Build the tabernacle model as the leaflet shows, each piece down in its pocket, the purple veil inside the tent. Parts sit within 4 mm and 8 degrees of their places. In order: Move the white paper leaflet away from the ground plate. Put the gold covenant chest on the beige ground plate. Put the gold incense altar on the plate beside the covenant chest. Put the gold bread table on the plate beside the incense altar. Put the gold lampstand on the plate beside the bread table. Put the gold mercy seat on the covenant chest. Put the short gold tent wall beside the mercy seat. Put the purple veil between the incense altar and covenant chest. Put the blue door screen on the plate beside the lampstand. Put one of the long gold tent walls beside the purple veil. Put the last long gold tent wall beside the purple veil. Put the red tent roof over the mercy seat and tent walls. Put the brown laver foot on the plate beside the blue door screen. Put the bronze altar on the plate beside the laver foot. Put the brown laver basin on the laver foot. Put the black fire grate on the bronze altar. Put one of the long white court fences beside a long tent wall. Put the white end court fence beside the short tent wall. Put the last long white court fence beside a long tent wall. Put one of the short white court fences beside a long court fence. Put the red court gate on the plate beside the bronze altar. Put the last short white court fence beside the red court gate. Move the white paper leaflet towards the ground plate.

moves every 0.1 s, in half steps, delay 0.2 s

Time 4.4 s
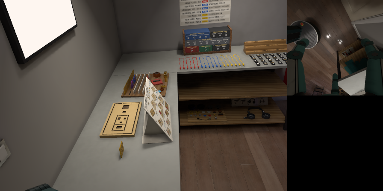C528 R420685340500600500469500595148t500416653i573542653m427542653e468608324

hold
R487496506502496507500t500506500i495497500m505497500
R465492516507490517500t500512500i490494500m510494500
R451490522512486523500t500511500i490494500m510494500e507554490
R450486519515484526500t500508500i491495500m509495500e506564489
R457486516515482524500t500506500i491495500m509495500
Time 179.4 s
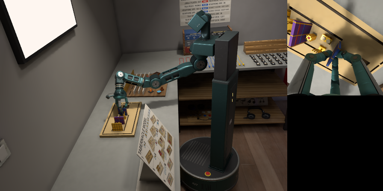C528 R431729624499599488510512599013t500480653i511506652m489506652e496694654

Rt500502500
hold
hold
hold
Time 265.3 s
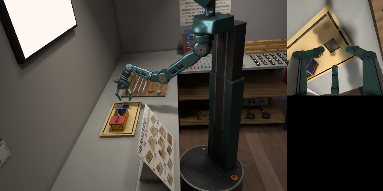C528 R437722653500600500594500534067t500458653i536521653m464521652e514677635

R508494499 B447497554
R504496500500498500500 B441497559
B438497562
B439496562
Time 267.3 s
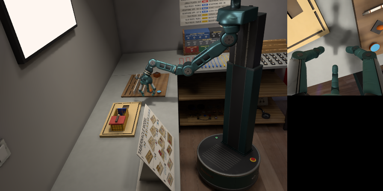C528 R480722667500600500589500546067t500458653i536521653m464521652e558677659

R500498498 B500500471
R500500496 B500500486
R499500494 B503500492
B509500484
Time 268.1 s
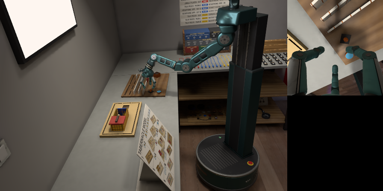C528 R482721695500600500596500528067t500458653i536521653m464521652e557677673

R500500502 B537497432
B539497427
B540497426
B539497428
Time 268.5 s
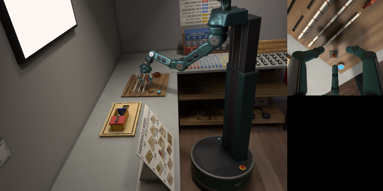C528 R479722719500600500599500510067t500458653i536521653m464521652e549677683

B537497431
B534498437
B529498447
B524499456
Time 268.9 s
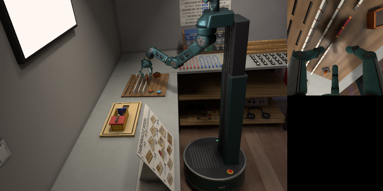C528 R481722748500600500599500488067t500458653i536521653m464521652e542677697

R502500499 B517499468
R500500497 B510499480
hold
R502496496
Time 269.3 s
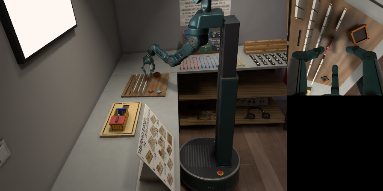C528 R485722765500600500597500475067t500458653i536521653m464521652e538676706

hold
hold
hold
R509504510 B500500500
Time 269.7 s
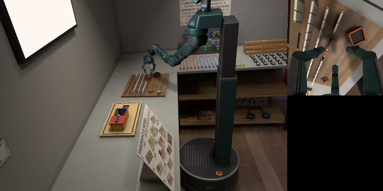C528 R486722765500600500596500473067t500458653i536521653m464521652e538677707

R523506523500502500500
R537508539500504500500
R547512550500504500500
R548516551500504500500
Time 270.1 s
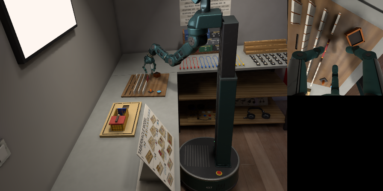C528 R488722768500600500596500473067t500458653i536521653m464521652e539676708

R544516547
R531514532500502500500
R515508516
R507504505
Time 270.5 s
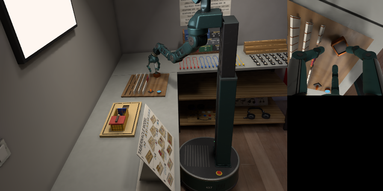C528 R498726778500600500596499470067t500458653i536521653m464521652e543672714

R503502503
hold
R500500500
hold
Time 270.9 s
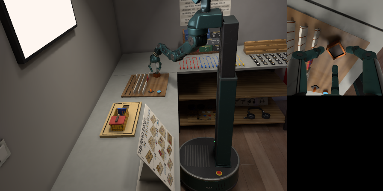C528 R500727781500600500595500470067t500458653i536521653m464521652e544671716

hold
R500508500
R500516500500502500500
R500522500
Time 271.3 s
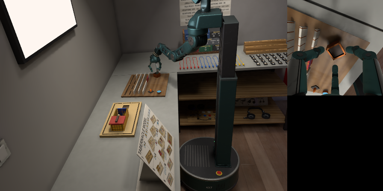C528 R500727781500600500595500470067t500458653i536521653m464521652e544671715

R501526499
R501524499
R500520500503500500500
R500512500
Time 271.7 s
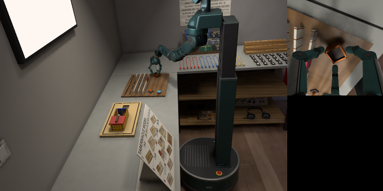C528 R500732781500600500595500469067t500458653i536521653m464521652e544671715

R499508499500500500500
R500504500
R500502500
hold
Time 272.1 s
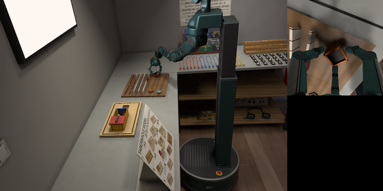C528 R500735781500600500595500469067t500458653i536521653m464521652e544671715

hold
Rt500505500i495497500m504498500
hold
Rt500505500i495497500m504498500
Rt500505500i495497500m504498500
Rt500501500i495497500m500500501
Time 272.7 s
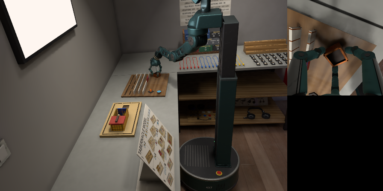C528 R500735781500600500595500469060t500462653i533519653m466520652e544671715

Rt500503499i496498499m503498499
Rt500508498i491495497m510494497
Rt500513496i486492494m517490494
Rt500514496i484491494m518490494
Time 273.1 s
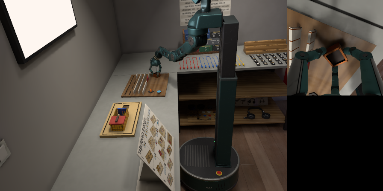C528 R500735781500600500595500469055t500464653i529517653m467519653e544671715

Ri486492494
Rt500513496
hold
Ri487493495
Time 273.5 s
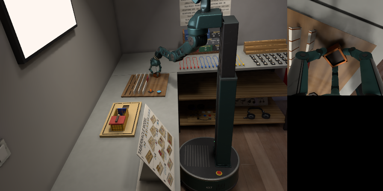C528 R500735781500600500595500469051t500465652i527516652m469518652e544671715

R500494500
R500488500
R500484500
R500482500m516489494
R500482500m516489494
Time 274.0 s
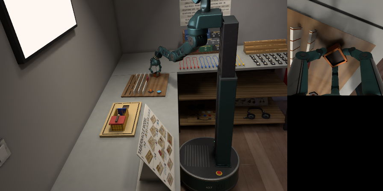C528 R500734781500600500595500469051t500465652i527516652m469518652e544671715

R500486500m516489494
R500490500m516489494
Rm516488494
Rm516488494
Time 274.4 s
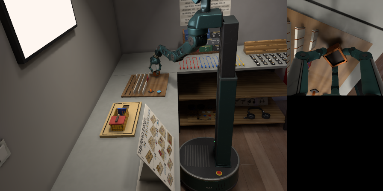C528 R500731781500600500595500469051t500465652i527516652m469518652e544671715

Rm516488494
Rm516488494
R500494497i487493496m516488494
R499484496i487493496m516488494
R494474490500498500500m516488494
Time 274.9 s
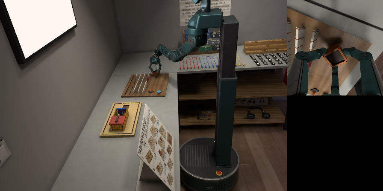C528 R500730781500600500595500469051t500465652i527516652m469518652e544671715

R486466478500494500500i487493495m515487494
R474464456497492500500i487493495m515487494
R459466432497488500500i487493495m515487494
R450472413496484498500i487493495m515487494
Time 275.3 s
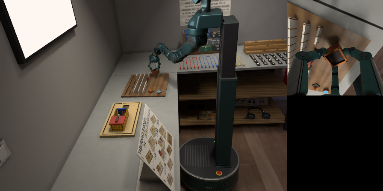C528 R498724777500600500596500472052t500465652i527516652m469518652e544673714

R448480408496484498500i487493495m515487494
R449486409497484500500m515487494
R449490409497484500500m515487494
R452492409497484500500m515487494
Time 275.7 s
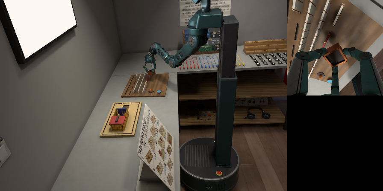C528 R487719759501600498598499482051t500465652i527516652m469518652e540679705

R452494406497484500500i487493496m515487494
R452496406497484500500i488494496m515486494
R451496405499484501500i488494496m515486494
R452498406499484501500i488494495m515486493
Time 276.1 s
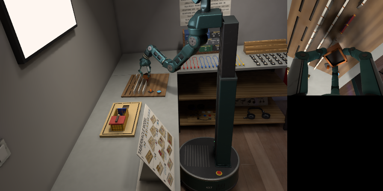C528 R477717739501600497600499494052t500465652i527516652m469518652e535684696

R452500406499486501500i488494495m515486493
R453500408499486501500i488494496m515486494
R455500407500484500500t499514496i488494496m515486494
R455502407500484500500i488494496m515486493
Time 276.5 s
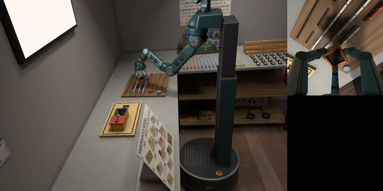C528 R466717718501600497600500506051t500465652i527516652m469518652e531687686

R453502405499486501500i488494496m515486493
R453504405499486501500i488494496m515486493
R456506405499484501500i488494496m515486493
R455506407500484503500i488494496m515486494
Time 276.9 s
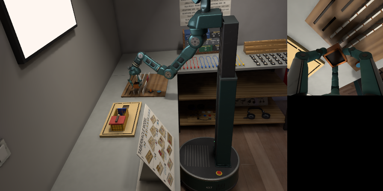C528 R456717698501600497599500517051t500465652i527516652m469518652e527689677

R455508407500486503500t499514495i489494496m515486494
R455512407501488501500m515486493
R455514407501488501500m515486493
R458520407500488503500m514486494
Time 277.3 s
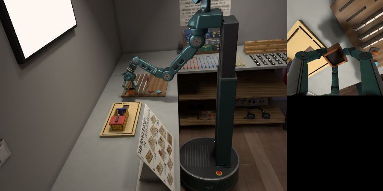C528 R446719677500600497596500528051t500465652i527516652m469518652e522688668

R457526410500488503500m514486494
R464532423499488501500m515486494
R474534446499492501500m515486494
R486530469500496503500i489494497m515486494
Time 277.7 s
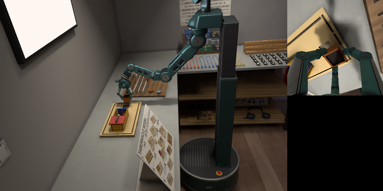C528 R437724657500600498593501537051t500466652i527516652m469518652e517685659

R494520487i489494497m515485494
R499512496t499513496i489494497m514485494
R500504500500500500500t499513496i489494496m514485494
R501502501i489494496m515485494
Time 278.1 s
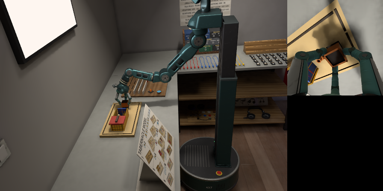C528 R434730651499600498592501540052t500466652i528516652m469518652e515684655

Ri489495496m515485493
Ri489495496m515485493
Ri489495496m515485493
Rm514485494
Rm514485494
Rt499514496i490495497m514485494
Rt499514496m514485494
Rm514485494
Rt499514496m514485494
Rt499514496m514485494
R499502499i490495496m514485493
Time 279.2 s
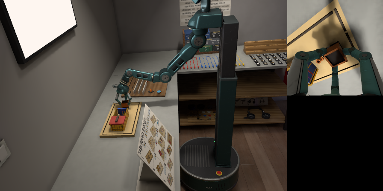C528 R434731651499600498592501540052t500466652i528516652m469518652e515684655

R499506499506500500500t499514495i490495496m514485493
R499508499i490495497m514485494
R501510499t499514496i490495497m514485494
R501510499t499513496i490495497m513485494
R500508500t499513496i490495497m513485494
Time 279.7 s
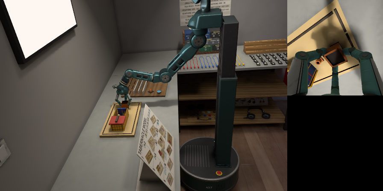C528 R433732651499600501592501540052t500466652i528516652m469518652e515684655

R500508500t499513496i490495497m514485494
R500508500t499514496i490495497m514484494
R500510500t499514496i490495497m514485494
R500510500t499513496i490495497m514485494
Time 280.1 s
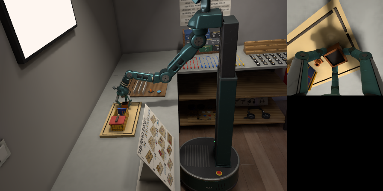C528 R434734651499600501592501540052t500466652i528516652m469518652e516685655

R500506500t499514496i490495497m514484494
R500502500t499514495i490495497m513485494
Ri490495497m513484494
Rt499514496i490495497m513484494
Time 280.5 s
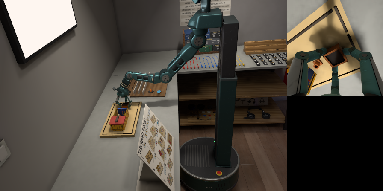C528 R434736651499600501592501540052t500466652i528516652m469518652e516685655

Rt499513496i490496497m513484494
R500502500t500507499i495498499m507492498
Rt500500499i499500500m500500501
Rt500499500i501500500m499500500
Rt500499500i501501500m499501500
Rt500499500i502501500m499501499
Rt500498500i503501500m498501500
Rt500495500i506504500m496502500
hold
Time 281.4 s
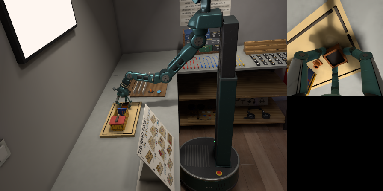C528 R434736651499600501592500540056t500463652i530517652m467519652e516685655

Rt500498500m499501500
R500500500
hold
hold
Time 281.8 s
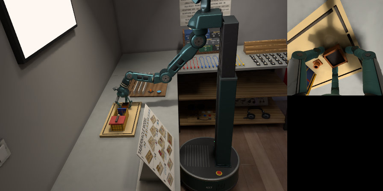C528 R434736651499600501592501540066t500459652i536521653m464521652e516685655

R500482500t500504500i496497500m504498500
R501464501m508495500
R504454510t500504500i495497500m504498500
R513456523500502500500t500504500i495497500m504498500
R534460542t500504500m503498500
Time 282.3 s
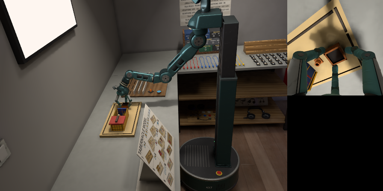C528 R434733651499600500592501540059t500462652i533519653m467519652e516685655

R559466560500502500500t500501500i499499500m501500500
R577478566t500504499i494497498m506497499
R585488566499500499500t500502500i499500500m501499500
R590498562t500503499i496498499m503498499
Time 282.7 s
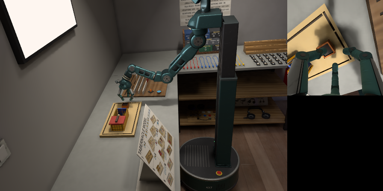C528 R441724660498600501592501538050t500466652i528516653m471517652e520688658

R590506559500498497500t500507498i491495497m508495497
R591512558t500500501i502501501m499501501
R591512558
R593514557500500497500
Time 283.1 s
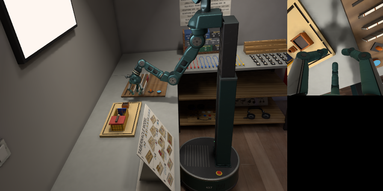C528 R460723673498600500592502539040t500470651i523513651m476514651e533696664

R594518555t500498500
R593520554500502497500
R589520552500504497500
R581520546500504497500
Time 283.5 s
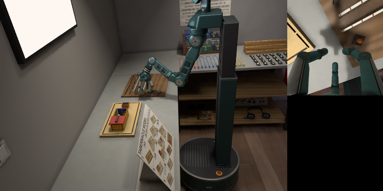C528 R480725686498600500592501539046t500468653i527516653m473516652e547702666

R569520538500504497500
R548516527
R530510516501502499500
R515506508
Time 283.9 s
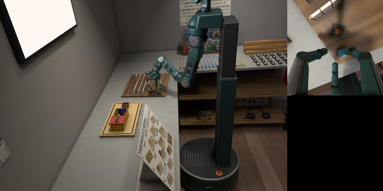C528 R497730695499600500593501536047t500468652i528516653m473516652e558705665

R504504502
hold
hold
hold
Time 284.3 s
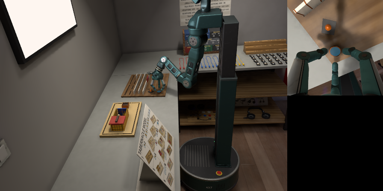C528 R502731698500600500593500536047t500468652i528516653m473516652e560705664

R501508501
R501516501
R501522501
R500526500
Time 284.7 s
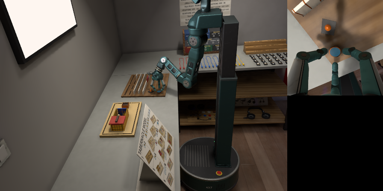C528 R502733698500600500593500536047t500468652i528516653m473516652e561705664

R500524500
R500518500499500499500
R500512500
R500508500
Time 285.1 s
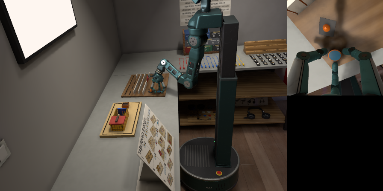C528 R502738698500600500593500536047t500468652i528516653m473516652e562706663

hold
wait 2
Rt500504500i495497500m504498500
hold
Rt500504500i495497500m504497500
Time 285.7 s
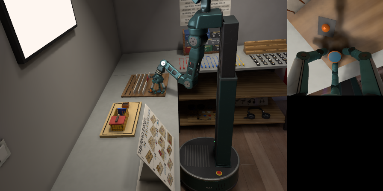C528 R502739698501600500594500535047t500468652i528516653m473516652e562706662

Rt500504500i495497500m504497500
Rt500504500i495497500m504497500
Rt500501500i498499499m502499499
Rt500503499i494496497m506497498
